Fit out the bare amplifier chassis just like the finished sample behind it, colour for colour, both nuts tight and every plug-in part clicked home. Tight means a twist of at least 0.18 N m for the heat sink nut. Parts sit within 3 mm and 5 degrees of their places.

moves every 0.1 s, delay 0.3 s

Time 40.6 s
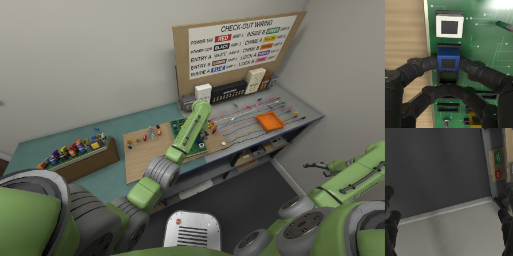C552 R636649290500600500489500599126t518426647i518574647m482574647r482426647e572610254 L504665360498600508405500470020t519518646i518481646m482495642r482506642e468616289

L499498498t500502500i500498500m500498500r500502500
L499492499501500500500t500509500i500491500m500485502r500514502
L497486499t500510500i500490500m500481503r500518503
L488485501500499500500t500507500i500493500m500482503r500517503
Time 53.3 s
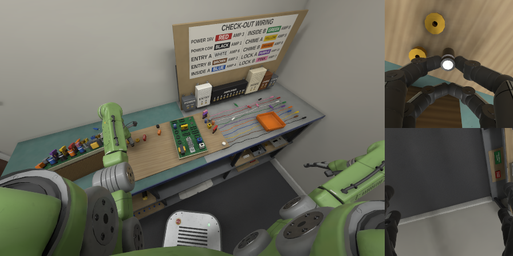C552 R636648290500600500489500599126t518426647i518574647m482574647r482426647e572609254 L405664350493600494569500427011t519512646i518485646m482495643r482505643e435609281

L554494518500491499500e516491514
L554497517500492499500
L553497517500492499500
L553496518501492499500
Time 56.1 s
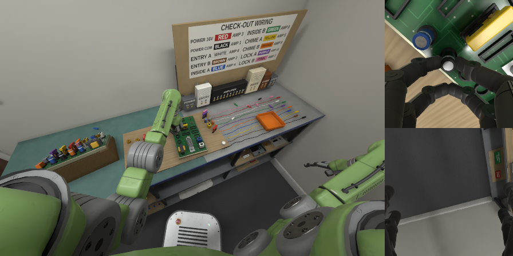C552 R636648291500600500489500599126t518426647i518574647m482574647r482426647e571609255 L467663372496600496589502454010t518512645i518486645m482495642r482505643e455603299

L498503499497500500500t500499500i500501500m500501500r500499500
L498503499t500501500i500499500m500499500r500501500
L499502498t500501500m500499500r500501500e500502502
Re500499500 L499501498t500501499i500499499m500499499r500501499e500505502
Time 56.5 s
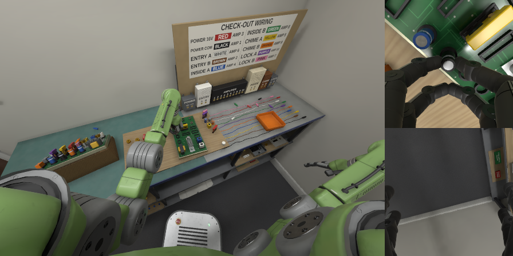C552 R636647290500600500489500599126t518426647i518574647m482574647r482426647e572608254 L467663371497600495589501454012t518514646i518485646m482494643r482505643e455603298

L498497498t500502500i500498500m500498500r500502500e500503502
L496486498t500509500i500491500m500488502r500513502e499495501
L489477497t500513501i500487501m500483503r500518503e496491500
L471483493500501500500i500491501m500484503r500516503
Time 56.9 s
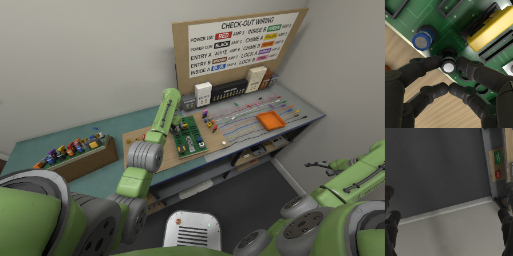C552 R636647290500600500489500599126t518426647i518574647m482574647r482426647e572607253 L467662370496600493589500454017t518516646i518483646m482492643r482508643e455603298

L453496489499503500500t500505500m500489501r500510501
L442506487499503500500m500494501r500505501
L438511487500503500500r500503500
L437511487500503500500
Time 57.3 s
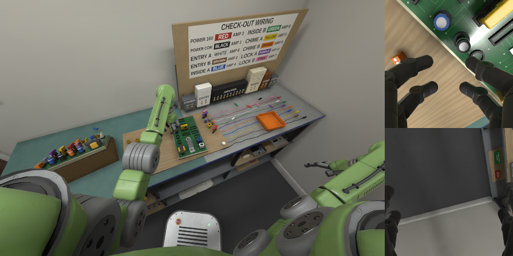C552 R636648290500600500489500599126t518426647i518574647m482574647r482426647e571608254 L455657367496600493588500452040t518528646i518472647m482475646r482525646e450603295

L437509486499503501500
L438508486499503501500
L438508486500503501500
L438509487500502501500
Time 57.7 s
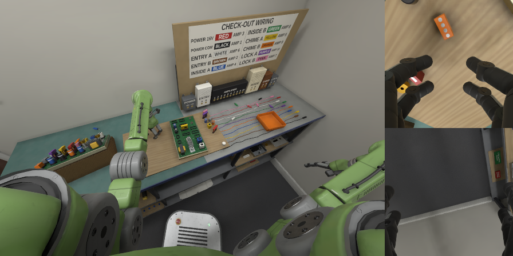C552 R636647290500600500489500599126t518426647i518574647m482574647r482426647e572608254 L428661362496600493585500448040t518528646i518472647m482473646r482527646e440607290

L440510487500502501500
Re500499500 L450510489500503501500e481510501
L465510492
L482506496
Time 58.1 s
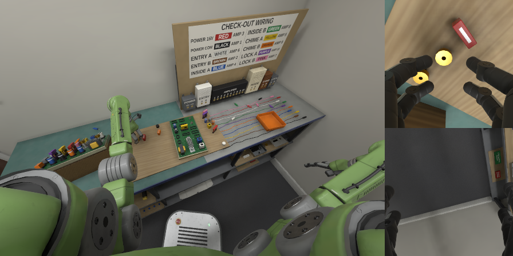C552 R636647290500600500489500599126t518426647i518574647m482574647r482426647e572608254 L401666357496600493583499445040t518528646i518472647m482473646r482528646e430610289

hold
hold
hold
hold
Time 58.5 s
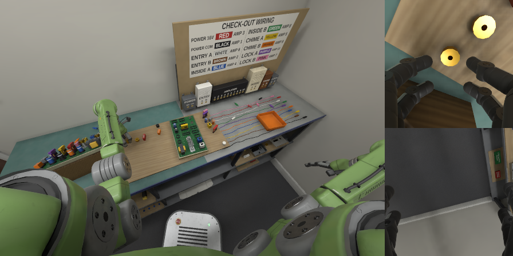C552 R636646290500600500489500599126t518426647i518574647m482574647r482426647e572607253 L392668355495600493582500443040t518528646i518472647m482473646r482528646e427611289

hold
L500505499t500495500i500506500m500505500r500495500
L500510498t500490500i500511500m500511500r500489500
L500509498t500489500i500512500m500512500r500489500
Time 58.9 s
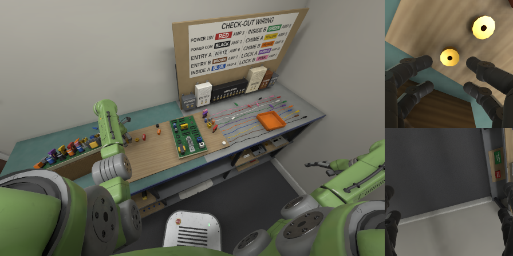C552 R636646290500600500489500599126t518426647i518574647m482574647r482426647e572607254 L392668355495600493582500443040t518528646i518472647m482473646r482528646e427611289

L500505499t500498501i500502500m500502500r500499500
L500502499t500496499i500508497m500507498r500494498
Lt500491496i500515494m500512495r500487495
Lt500486494i500520491m500518492r500481492
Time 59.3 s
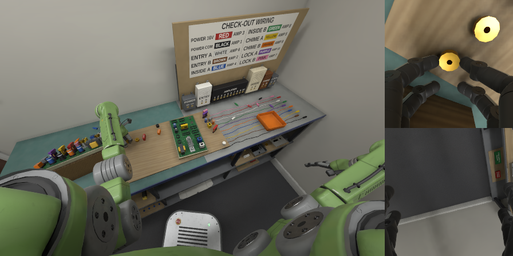C552 R636646290500600500489500599126t518426647i518574647m482574647r482426647e572607254 L392671355495600493582500443023t518520647i518481647m482483647r482518646e427613289

Li500518493r500486494
Lt500486495i500520493m500509497r500491497
L502497499i500519493m500507498r500493498
L512487497
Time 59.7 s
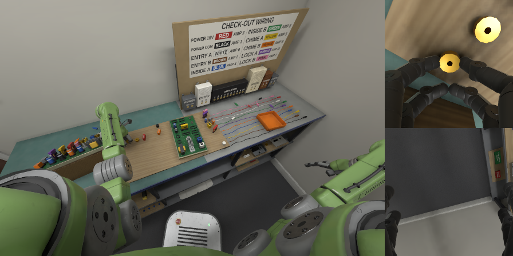C552 R636646290500600500489500599126t518426647i518574647m482574647r482426647e572607253 L392671355495600493582500443019t518518646i518483646m482494641r482506641e427613289

L525477495500499500500i500520492
L540479492
L552486490500498500500
L557491489499498499500
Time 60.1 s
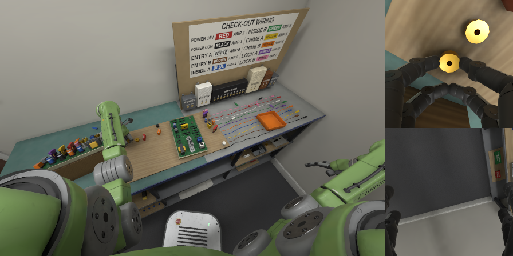C552 R636646290500600500489500599126t518426647i518574647m482574647r482426647e572607253 L397666354495600493583500444019t518518646i518483646m482494642r482506642e430611287

Re500499500 L558493490499498499500e521498486
L557493490499498499500
L556492490499498499500
L557491489499497499500
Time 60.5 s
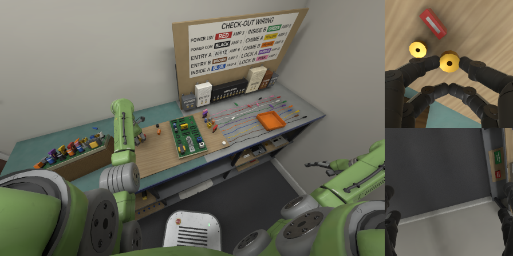C552 R636647290500600500489500599126t518426647i518574647m482574647r482426647e571607254 L421662350495600493584501446019t518518646i518483646m482494642r482506642e439610279

L557491489
L557491490500498499500
L558491490500498499500
L557491490499498499500
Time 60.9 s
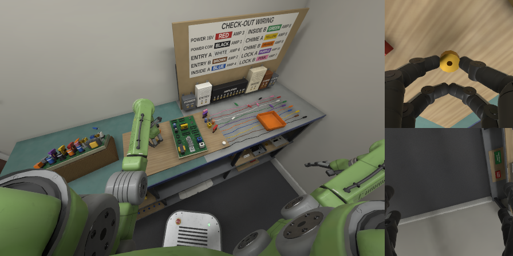C552 R636646290500600500489500599126t518426647i518574647m482574647r482426647e572607254 L446658345495600493586501448019t518518646i518483646m482494642r482506642e447608274

L557492490499498499500
L557492490500498499500
L555493489500498499500
L544499491500498499500
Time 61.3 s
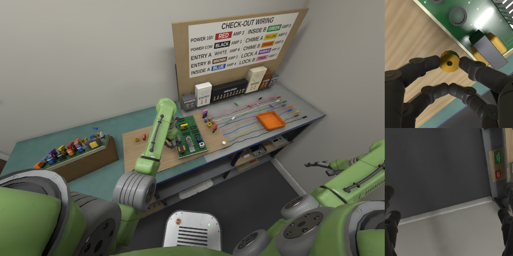C552 R636647290500600500489500599126t518426647i518574647m482574647r482426647e571607254 L471654341495600493587501451019t518518646i518483646m482494642r482506642e453608273

L531506494
L516506496
L504502498
hold
